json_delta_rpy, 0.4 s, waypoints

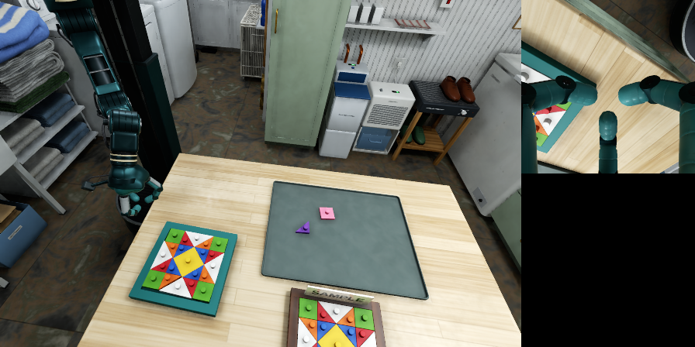R 552 382 114, 0 0 -100, -100 -8 0, 24, tips 0 -20 137, 17 10 137, -17 10 137. Base. Camera 935 781 732, -68 -10 -73, -18 98 4

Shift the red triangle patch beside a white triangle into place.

{"arm": {"position": {"x": -2.0, "y": -0.5, "z": 1.1}, "rotation": {"roll": 0.0, "pitch": -0.1, "yaw": 0.0}, "thumb": {"thumb_x": 0.0, "thumb_y": 0.0, "thumb_z": 0.1}, "index": {"index_x": 0.1, "index_y": 0.3, "index_z": 0.2}, "middle": {"middle_x": -0.1, "middle_y": 0.3, "middle_z": 0.1}}, "base": {"forward": 56.5, "left": -2.8, "turn_left": -5.9}}
